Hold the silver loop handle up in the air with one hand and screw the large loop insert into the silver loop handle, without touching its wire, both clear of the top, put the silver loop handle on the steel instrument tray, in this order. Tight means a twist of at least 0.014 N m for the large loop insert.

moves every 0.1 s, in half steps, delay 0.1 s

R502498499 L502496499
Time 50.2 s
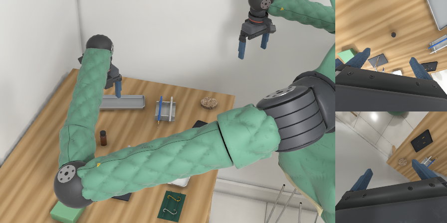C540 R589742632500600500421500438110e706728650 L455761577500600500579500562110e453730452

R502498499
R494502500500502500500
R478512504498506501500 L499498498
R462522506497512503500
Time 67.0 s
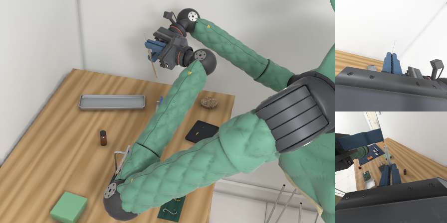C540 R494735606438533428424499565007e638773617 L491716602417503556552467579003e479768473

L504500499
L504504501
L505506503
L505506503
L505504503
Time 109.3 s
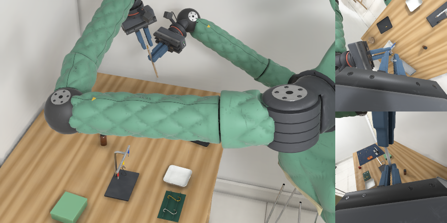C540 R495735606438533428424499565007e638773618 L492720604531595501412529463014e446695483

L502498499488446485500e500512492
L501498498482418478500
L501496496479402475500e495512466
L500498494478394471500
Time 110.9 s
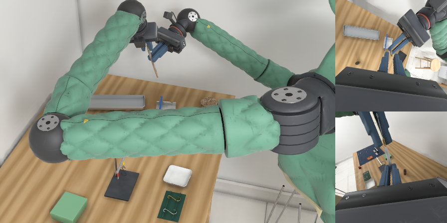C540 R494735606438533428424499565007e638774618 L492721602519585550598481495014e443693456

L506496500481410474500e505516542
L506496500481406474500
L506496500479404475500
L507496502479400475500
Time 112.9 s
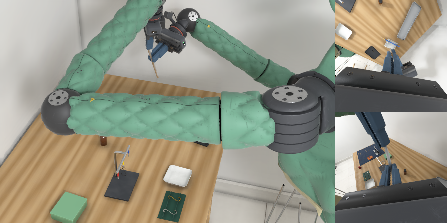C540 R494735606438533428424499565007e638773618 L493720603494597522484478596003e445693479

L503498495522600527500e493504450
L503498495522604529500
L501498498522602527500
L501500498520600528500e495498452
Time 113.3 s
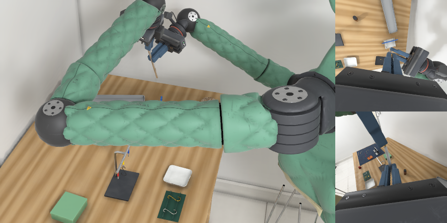C540 R494735606438533429424499565007e638773618 L493720602498592540553467578003e444692469

L499500498520596528500
L501498498519592526500e499502467
L502498499519588524500
L500498500519590524500
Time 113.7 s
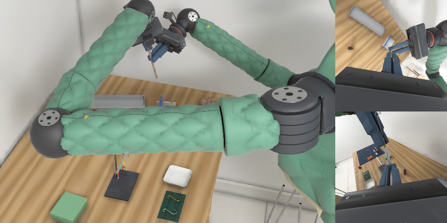C540 R494735606438533429424499565007e638773618 L493721602513586549594474520003e443692459

L500500500519588524500e501510496
L500498500519588524500
L500498500519590524500
L500496500519592526500
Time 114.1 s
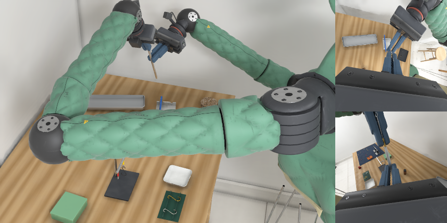C540 R494735606438533429424499565007e638773618 L492721602530583548590492457003e443693455

L501498502519590526500
L502498501520594528500e504514545
L502498501520598528500
L503496503522602529500
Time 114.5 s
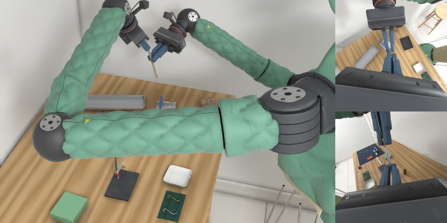C540 R494735606438533429424499565007e638773618 L491721603543583534543514411003e444696460

L503496503523606531500e507504571
L505496505522606529500
L505496505522608529500e509494572
L505496503524608529500
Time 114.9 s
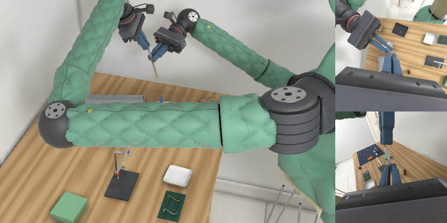C540 R495735606438532428424499565007e638774618 L491721603545588517476530408003e445697472

L507496502524600529500e507478556
L506496500519582524500
L504494501513558517500
L504496501506530509500
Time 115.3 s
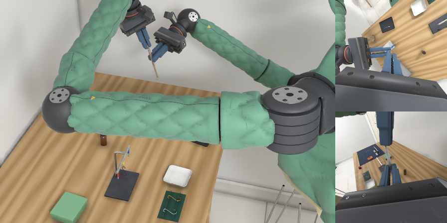C540 R495735606438532428424499565007e638774618 L492721604533595502415530456003e446693481

R501498498 L504498501503508503511
hold
hold
L504496499
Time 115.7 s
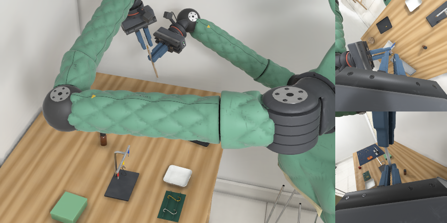C540 R494735606438533428424499565007e638774618 L492721604530595501412529463014e446692483

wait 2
L502498499494474493500e501500502
L501498498488446485500
L499498496484418478500
L501498496481402474500e496518464
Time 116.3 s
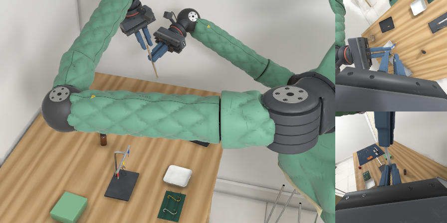C540 R495735606438533428424499565007e638773618 L492721604535594503421531447014e445692481

L500498494478392471500
L503496495478394471500e495510452
L503500495478396471500
L503498497478398473500
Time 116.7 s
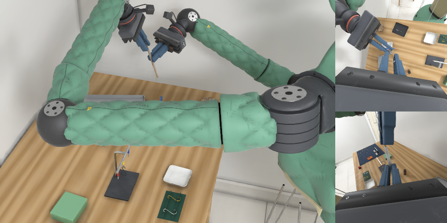C540 R494735606438533428424499565007e638773618 L491721603544588517475530408014e444694469

L503498497478402473500e497500459
L505496496481404474500
L503496497481406474500
L505498496481408474500e498488484
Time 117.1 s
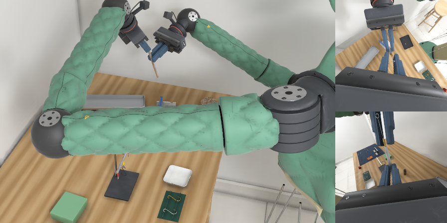C540 R494735606438533428424499565007e639773618 L491721602541583538555510417014e443693459

L506498498481412476500
L506494498481412476500
L506494498481412476500
L508498498481412476500
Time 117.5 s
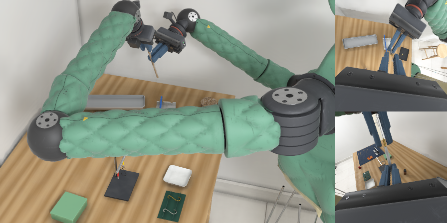C540 R494735606438533428424499565007e638774618 L492721602527583549594488468014e443690455

L508498500481412476500
L506496500481408476500
L504494501479406475500
L507494502479406475500
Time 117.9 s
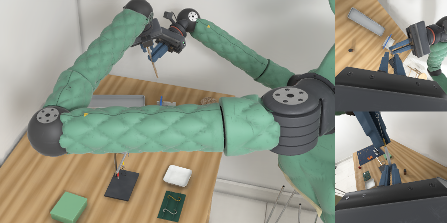C540 R494735606438533428424499565007e638774618 L492721602510587549590472532014e443689458

L507496502479402475500
L507498502478400473500
L505496503478394471500
L502496501478396473500e509498562
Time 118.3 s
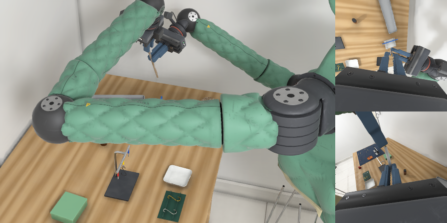C540 R494735606438533428424499565007e638774618 L493721602497593536541468586014e443689469

L504496501479408477500
L504494501485424481496
L504496501491458490500
L502496499497484497496
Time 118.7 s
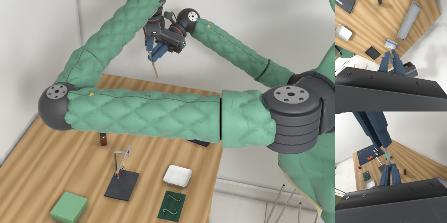C540 R494735606438533428424499565007e638773618 L493721603495598519475480595014e445688479

L504496499500498500497
L504496499500500500500
L504496501500500500497
hold
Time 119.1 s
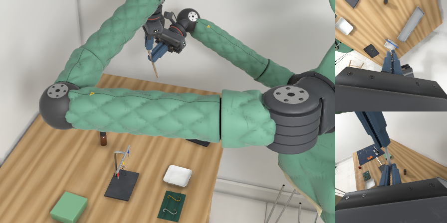C540 R495735606438533428424499565007e638773618 L493721603495598518467482593004e445688480

hold
L504496499500504500500
L503496497504524507500
L503496497510550514505
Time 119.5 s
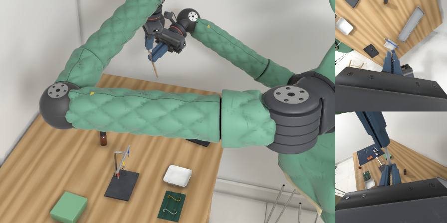C540 R495735606438533428424499565007e638773618 L493721603495598518468482593003e445688480

L505498496516578521500e496506470
L505498496521596525500
L503498495522602527500
L503500495522604527500e494508448
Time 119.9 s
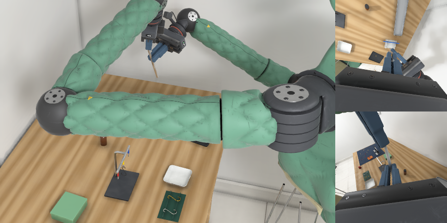C540 R494735606439533428424499565007e638772618 L493721603494595531520470593003e444688472

L501498498522602527500
L501498498519596526500
L501496498519594526500
L501498498519592526500
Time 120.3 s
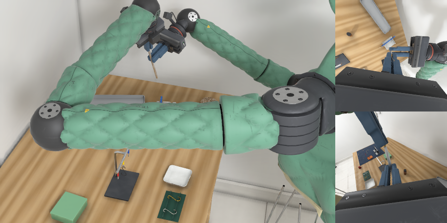C540 R494735606439533429424499565007e638773618 L493721602505588546580469551003e443690461

L499498498519592526500e501510479
L499498498519590524500
L500498500519588524500
L500500500517586524500
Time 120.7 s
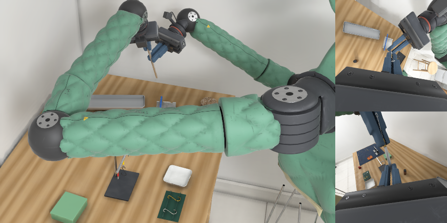C540 R494735606438533429424499565007e638773618 L492721602520584550598480494003e443691455

L501498502517586524500
L501496502519590526500e502512531
L502496501521592525500
L502496501521594525500
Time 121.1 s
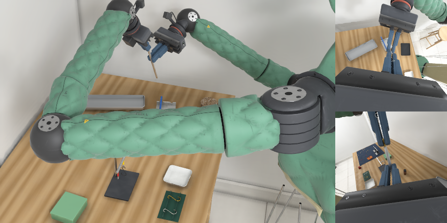C540 R494735606438533429424499565007e638773618 L492721602538583542571503430003e443694458

L502496501520594528500e505512557
L503496503522598529500
L503496503522604529500e507500571
L505496503522606529500
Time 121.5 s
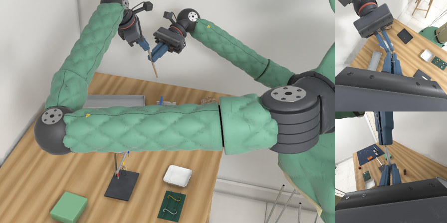C540 R494735606438533429424499565007e638773618 L491721603545586525507525403003e444696467

L505494505523608531500
L505494505524608529500e510492568
L507494502521594525500
L506496500516576522500
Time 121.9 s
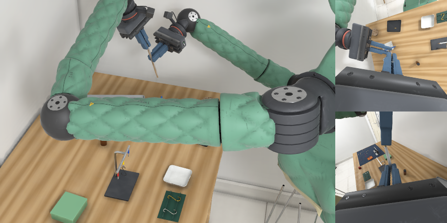C540 R495735606438532428424499565007e638774618 L492721604540591508443532425003e445694478

L504496501510546514500
L502496501504520505511
hold
hold
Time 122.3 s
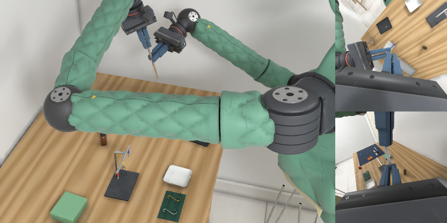C540 R495735606438532429424499565007e638774618 L492721604531595500411529464003e446693483

L504496501
hold
hold
hold
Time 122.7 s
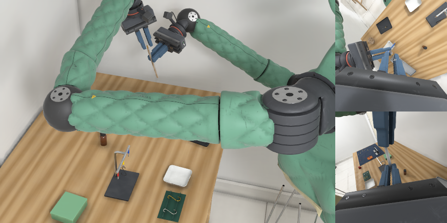C540 R494735606438533428424499565007e638774618 L492721604531595500411529463014e446693483

L501498498496474493500
L501498498490444486500
L501498496484418479500e498512476
L501498496479402475500
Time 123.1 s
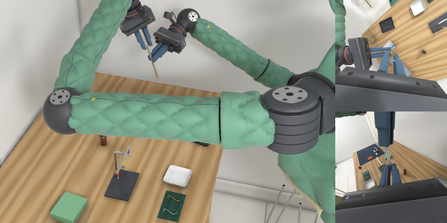C540 R495735606438533428424499565007e638774618 L492721604535594503421531447014e446694481

L501498496478394471500e495510460
L503500495477392469500
L503496495478392471500
L503498497478398473500e496504455
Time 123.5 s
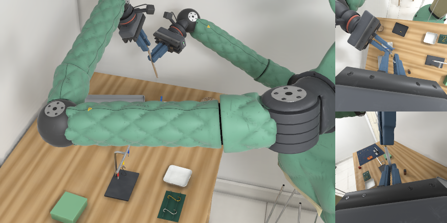C540 R494735606438533428424499565007e638773618 L491721603545587519485528405014e444695470

L503498497478400473500
L505496496480400472500
L505496496481404474500e498494471
L505498496481408474500
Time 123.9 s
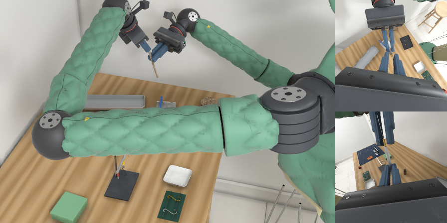C540 R494735606438533428424499565007e638773618 L491721602542583536549512414014e443695459

L506496498481410476500
L506498500481414476500e499490502
L506496500481414476500
L506496498481412476500
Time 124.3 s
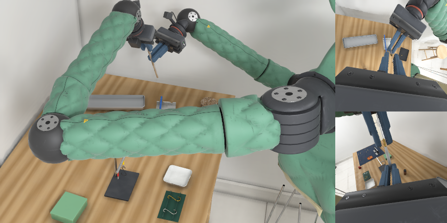C540 R494735606438533428424499565007e638773618 L492721602526583549594488470014e443692455

L508496498481410476500
L506494500481408476500
L507494502479406475500
L507496502478402473500
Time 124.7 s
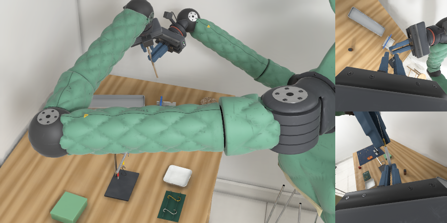C540 R494735606438533428424499565007e638773618 L492721602511586549593473526014e443690459

L507496502478398473500
L507496502478396473500
L505496503476394471500
L502496501478398473500
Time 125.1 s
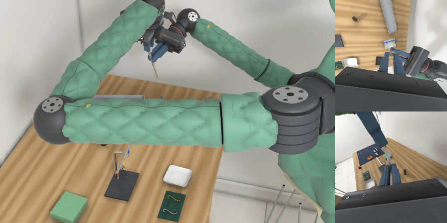C540 R494735606438533428424499565007e638773618 L493721602497592538546468583014e444690470

L504496501482412478500e508500552
L504496501485430483494
L502494499491462490500
L504496499
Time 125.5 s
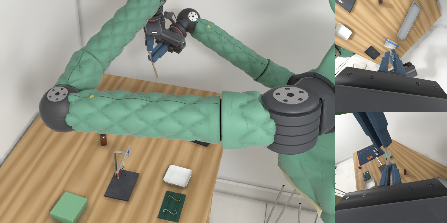C540 R494735606438533428424499565007e638774618 L493721603494598521478479595014e445690480

L504498499500498500497
L504498499
hold
L504498499501508502500
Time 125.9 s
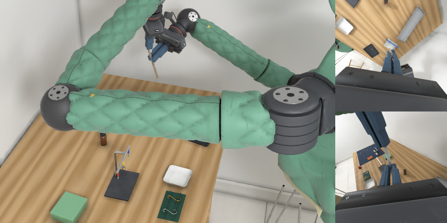C540 R495735606438533428424499565007e638774618 L493721603495598517467482593003e445690480

L504498499506530509500
L504498499512556515500
L503496497518582522500
L503496495521598525500e493502452
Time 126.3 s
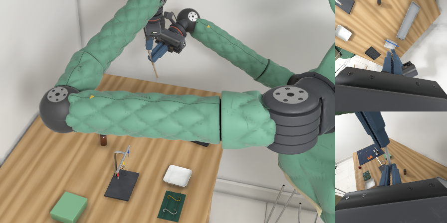C540 R494735606438533428424499565007e638773618 L493721603494597523488477596003e445690478

L503498495522604527500
L503498497522602527500
L502500499520600528500
L501500498520596528500e500512461
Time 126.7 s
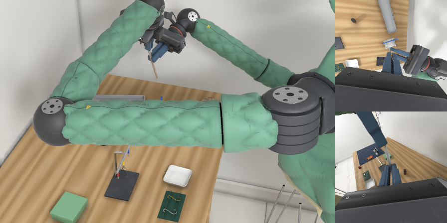C540 R494735606438533429424499565007e638773618 L493721602498592539550467580003e443691466

L501498498519594526500
L501498498519590524500
L499498498519588524500e500508484
L500498500519588524500
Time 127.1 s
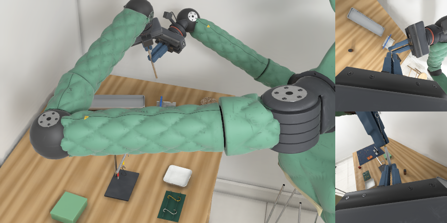C540 R494735606438533429424499565007e638773618 L492721602514586550596475515003e443693457

L500498500519590524500
L501496502519592526500
L501498502519588526500
L502496501519590526500e503512534
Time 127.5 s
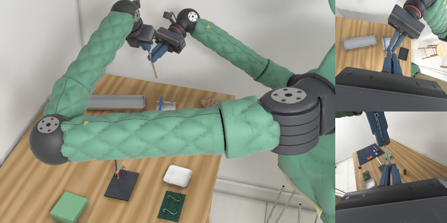C540 R494735606438533429424499565007e638774618 L492721602532583546587494451003e443695456

L502498501519594526500
L502496501522600527500
L503498503522600529500e506512561
L503496503522600529500
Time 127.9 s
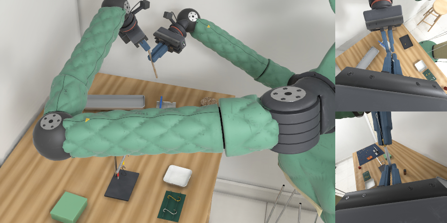C540 R494735606438533429424499565007e638773618 L491721603544584532537516408003e444697463

L505496503522606529500
L505496503522608529500e509498570
L507494502525610531500
L507494502522602529500
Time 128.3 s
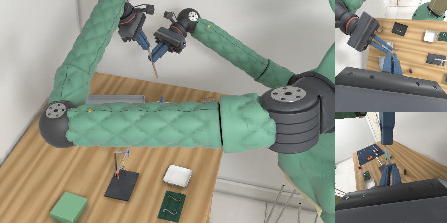C540 R495735606438533428424499565007e638773618 L491721603544589513461531413003e445697474

L507496502519586524500e509494549
L504496501513566517500
L504496499509536510500
L504498499503512503511
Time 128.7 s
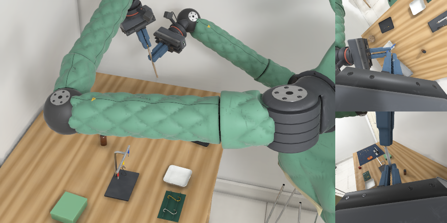C540 R495735606438532428424499565007e639773618 L492720604532595501414529458003e446694482

hold
hold
L504496501
hold
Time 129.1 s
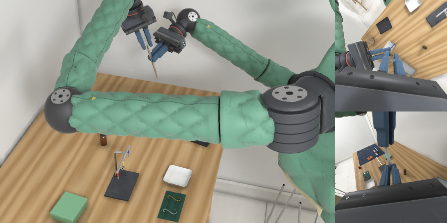C540 R494735606438533428424499565007e638773618 L492721604531595501411529463014e446694483

hold
hold
L498488501500500500516
L495478504
L491462506
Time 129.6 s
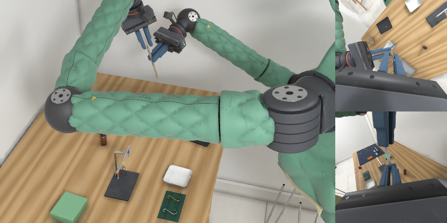C540 R494735606438533428424499565007e638773618 L492720604531595500412529463014e446694483

L487448506
L482434503e500472516
R504500501 L481430499e500468515
R502514508501502498500 L482430496
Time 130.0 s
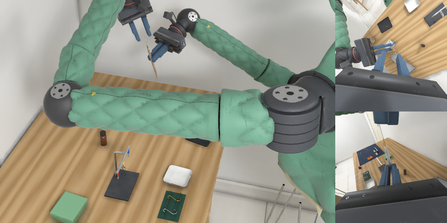C540 R494735606438533428424499565007e638773618 L488711605531595500412529463030e446690485

R496532516504506491500 L486440495
R479546529511514478500 L491458498
R459552540516522467500e466458528 L496472499
R445554548521528457500e449444535
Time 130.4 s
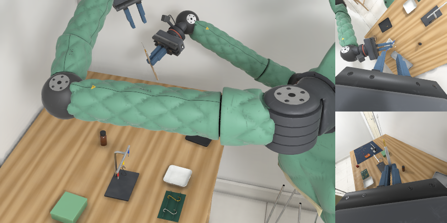C540 R492741609438540432427502569007e639772620 L484699604531595501412529463030e446684485

R441560551524530452500e437434536
R440560556526532450500e428428532
R441560557526534450500
R445558556524534450500
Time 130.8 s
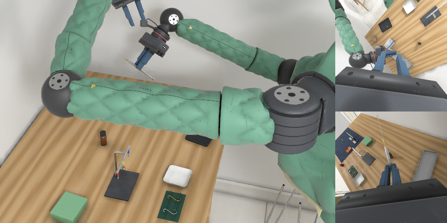C540 R480754620444568453445512583007e628760627 L484698605531595500412529463030e446683485

R445558556524532450500
R447558556526532450500
R444556554526532450500
R448554552524532452500 L504496499
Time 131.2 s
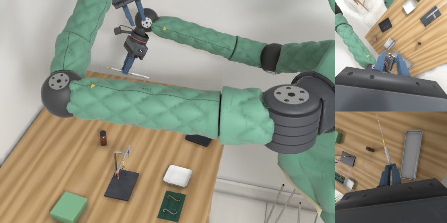C540 R467768632465591477470513595007e610744629 L484698605531595500412529463030e446683485

R453552548525530454500
R465556539521524463500
R476560527515516473500
R493554514508508485500
